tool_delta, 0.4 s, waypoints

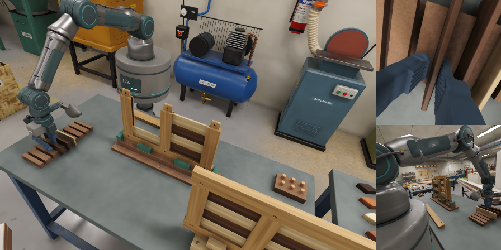R -529 737 695, 0 100 0, 43 0 90, 14. Base. Camera 1535, 7 63 78, 99 -10 0

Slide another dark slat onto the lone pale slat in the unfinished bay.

R500499500500500500486 B500500500
